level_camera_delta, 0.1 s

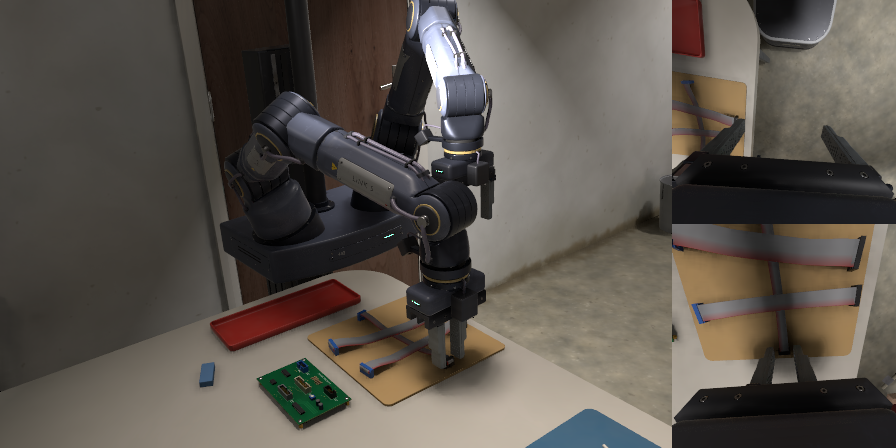R 120 498 740, 1 100 1, 82 -1 57, 27. L 195 393 993, 0 100 0, 81 0 59, 110. Camera 1325, -3 36 93, 100 9 0

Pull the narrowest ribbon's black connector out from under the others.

R500502500500500500473 L500500500500500500500
